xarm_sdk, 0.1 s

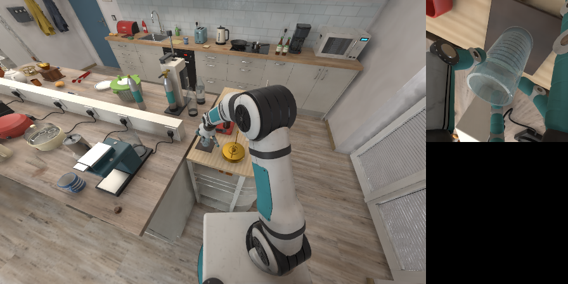R 654 219 100, 41 15 -90, -51 85 -9, 54, tips 0 -34 146, 102 -33 139, 21 29 146, -20 28 146, -102 -33 138. Base. Camera 20 186 777, 65 -2 -76, -2 -100 0
arm.set_servo_cartesian([654.4, 218.6, 100.5, -174.4, 25.4, -146.7])
arm.set_gripper_position(291)
arm.move_thumb(0.0, -34.3, 146.3)
arm.move_index(101.5, -33.0, 138.8)
arm.move_middle(20.8, 29.3, 146.5)
arm.move_ring(-20.4, 28.2, 146.4)
arm.move_little(-102.0, -33.4, 138.4)
base.move(0.0, 0.0, 0.0)

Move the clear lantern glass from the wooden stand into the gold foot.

arm.set_servo_cartesian([654.5, 218.1, 106.2, -174.3, 25.3, -146.9])
arm.set_gripper_position(210)
arm.move_thumb(0.0, -26.1, 143.2)
arm.move_index(98.9, -32.1, 140.7)
arm.move_middle(15.5, 22.8, 144.4)
arm.move_ring(-15.9, 22.4, 143.8)
arm.move_little(-97.8, -31.9, 141.2)
base.move(0.1, -0.1, 0.0)
